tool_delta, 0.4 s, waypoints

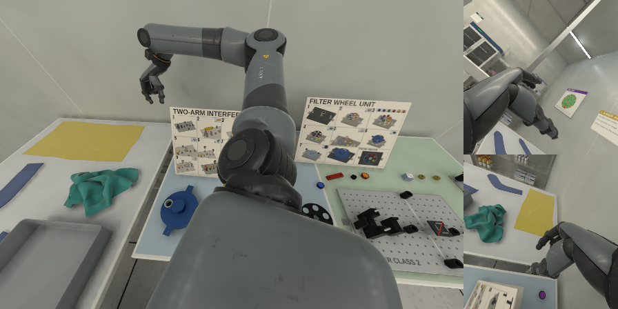R -309 341 579, 6 95 -30, -93 16 32, 17, tips 17 23 124, 26 69 125, 6 43 75, -13 40 67. L -502 202 -292, -40 -15 90, 80 42 43, 96, tips 17 13 122, 29 -106 123, 6 -107 125, -18 -107 121. Base. Head -70 50. Camera 616, 0 77 64, 100 0 0

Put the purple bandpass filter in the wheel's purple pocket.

R392435424480503523501t500500500i500500500m500500500r500500500 L501500499 B500500500
